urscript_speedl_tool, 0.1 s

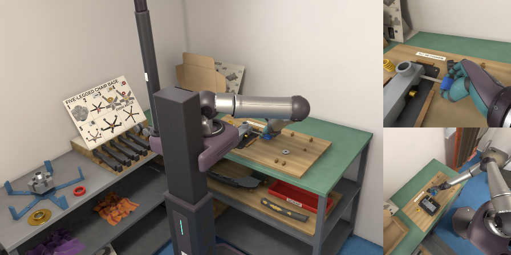R 301 1027 1668, -45 81 39, 67 1 75, 21, tips 14 21 124, 15 71 125, 6 45 63, -10 43 56, -22 42 51. Base. Camera 1853, -5 49 87, 100 9 0

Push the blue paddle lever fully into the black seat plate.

speedl(in_tool([0.000, 0.000, 0.000, 0.00, 0.00, 0.00]), a=5)
rq_move(239)
set_thumb([0.012, -0.004, 0.007])
set_index([-0.006, 0.017, 0.008])
set_middle([0.000, 0.000, 0.000])
set_ring([0.000, 0.000, 0.000])
set_little([0.000, 0.000, 0.000])
set_base([0.000, 0.000, 0.00])
